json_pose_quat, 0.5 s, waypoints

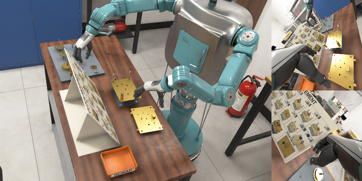R 611 -305 1018, 0 0 -100, 100 1 0, 23, tips 15 28 124, 23 66 125, 7 66 126. L 559 122 1032, 0 0 -100, -42 91 0, 96, tips 15 12 123, 21 -106 124, 4 -106 125. Base. Camera 1267 646 1892, -55 -48 -68, -73 67 12
{"right": {"position": [0.611, -0.305, 1.018], "rotation": [0.000, -0.705, -0.709, 0.001], "gripper": 0.023, "thumb": [0.015, 0.028, 0.124], "index": [0.023, 0.066, 0.125], "middle": [0.007, 0.066, 0.126]}, "left": {"position": [0.559, 0.122, 1.032], "rotation": [0.002, -0.213, 0.977, 0.000], "gripper": 0.096, "thumb": [0.015, 0.012, 0.123], "index": [0.021, -0.106, 0.124], "middle": [0.004, -0.106, 0.125]}, "base": [0.000, 0.000, 0.000]}

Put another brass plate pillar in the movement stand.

{"right": {"position": [0.641, -0.373, 0.983], "rotation": [-0.002, -0.705, -0.709, 0.001]}}
